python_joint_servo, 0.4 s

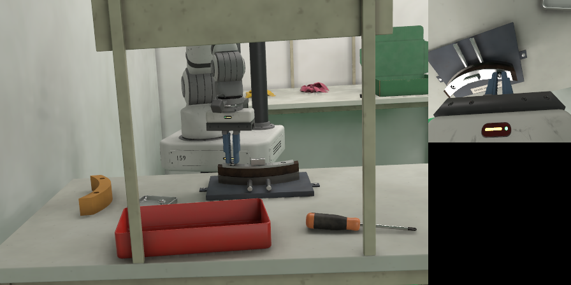R joints -28 19 126 0 35 -154, 420 189 926, -1 -1 -100, 4 -100 1, 9. Torso joints 498. Camera 1737 568 1255, -93 -30 -21, -29 95 -6
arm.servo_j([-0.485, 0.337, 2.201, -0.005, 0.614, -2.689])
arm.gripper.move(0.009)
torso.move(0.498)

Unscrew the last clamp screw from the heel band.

arm.servo_j([-0.485, 0.336, 2.203, -0.004, 0.611, -2.692])
arm.gripper.move(0.024)
